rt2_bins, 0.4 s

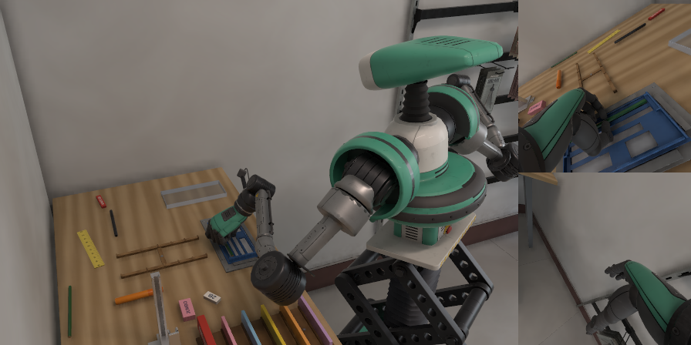R 231 -547 153, 0 0 -100, 100 0 0, 96, tips 15 -12 123, 21 106 124, 4 106 125, -13 107 122, -28 104 102. L 459 270 11, 16 -10 -98, -49 -87 1, 0, tips 18 -34 106, 19 -53 107, 7 -44 65, -10 -42 57, -22 -41 52. Base. Camera -342 1094 901, 54 -68 -50, -78 -63 1

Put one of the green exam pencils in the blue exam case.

0 128 128 128 128 128 128 0 128 128 128 128 128 128 128 128 128 128 128 128 128 128 128 128 128 128 128 128 128 243 128 129 128 127 125 128 128 128 128 128 128 128 128 128 128 128 128 128
